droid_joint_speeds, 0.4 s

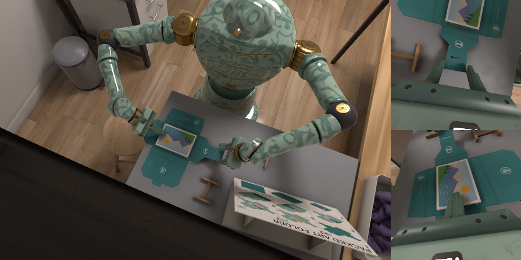R joints 97 73 -89 106 -62 61 -88, 527 -234 24, 10 80 -59, 99 -13 0, 0. L joints 130 26 -115 94 -68 63 -63, 562 30 62, -6 -47 -88, -99 13 0, 53. Torso joints 144. Base. Camera 850 -17 1075, -33 -8 -94, -26 97 1

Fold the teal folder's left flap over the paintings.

[0.01, 0.00, 0.00, 0.01, 0.00, 0.00, 0.01, 1.00, 0.21, -0.22, 0.05, -0.13, 0.17, 0.13, 0.05, 0.54, -0.003, 0.000, 0.000, 0.000]
